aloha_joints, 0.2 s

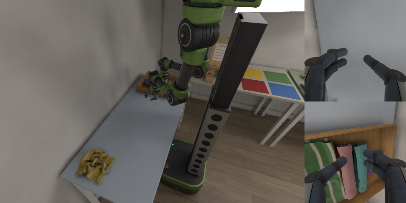R joints 19 -10 99 -4 -100 -19, 418 -322 934, 47 0 -88, 88 0 47, 32, tips 0 -25 145, 12 24 147, -12 24 147. L joints -45 6 81 9 -96 46, 417 -78 932, 47 0 -88, -88 0 -47, 32, tips 0 25 146, 12 -23 147, -12 -24 146. Torso joints 844. Base. Camera 27 838 1760, 28 -70 -66, -93 -37 0
[-0.792, 0.107, 1.417, 0.152, -1.669, 0.800, 0.25, 0.000, 0.025, 0.146, 0.012, -0.023, 0.147, -0.012, -0.024, 0.146, 0.329, -0.180, 1.730, -0.068, -1.745, -0.340, 0.25, 0.000, -0.025, 0.145, 0.012, 0.024, 0.147, -0.012, 0.024, 0.147, 0.844, 0.000, 0.000, 0.000]

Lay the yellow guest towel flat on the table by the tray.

[-0.794, 0.109, 1.415, 0.152, -1.668, 0.801, 0.25, 0.000, 0.025, 0.146, 0.012, -0.023, 0.147, -0.012, -0.023, 0.146, 0.332, -0.180, 1.728, -0.068, -1.744, -0.342, 0.25, 0.000, -0.025, 0.145, 0.012, 0.025, 0.146, -0.012, 0.024, 0.147, 0.844, 0.009, 0.063, 0.001]
